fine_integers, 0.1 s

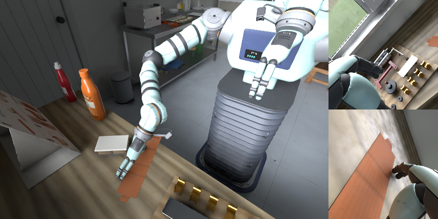R 652 -230 719, 5 -29 -96, 99 15 1, 81, tips 15 -32 88, 18 111 89, 3 111 91. L 464 54 1051, 0 0 -100, -100 0 0, 81, tips 13 10 103, 18 -89 104, 3 -90 105. Camera 870 89 1258, -61 -48 -63, -61 80 -2
65166,-22963,71949,18970,21961,-2764,8060,1512,-3163,8788,1775,11101,8907,327,11050,9068,46407,5371,105054,22209,-22199,-23,8060,1269,1033,10331,1783,-8905,10425,341,-8955,10524

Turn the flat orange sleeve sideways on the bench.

63746,-23908,71579,16876,23360,-2417,8060,1453,-3058,8889,1855,10875,9085,333,11026,9115,46458,5324,105053,22215,-22214,-60,8060,1269,1033,10331,1783,-8905,10425,341,-8955,10524
